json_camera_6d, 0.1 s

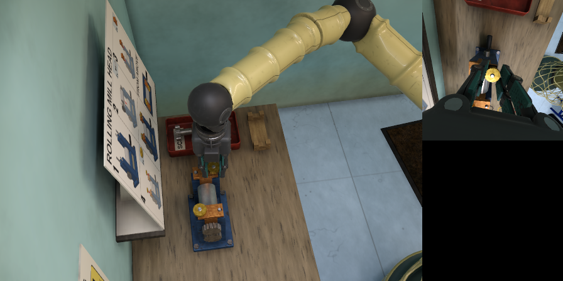R 6 57 1088, 4 55 84, 100 -1 -4, 27. Camera 1143, -4 -55 -84
{"arm": {"position": [0.006, 0.057, 1.088], "rotation": [0.015, -0.837, 0.548, 0.999, -0.007, -0.039], "gripper": 0.027}}

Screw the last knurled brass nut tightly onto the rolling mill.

{"arm": {"position": [0.005, 0.058, 1.087], "rotation": [0.436, -0.761, 0.480, 0.899, 0.346, -0.268], "gripper": 0.016}}
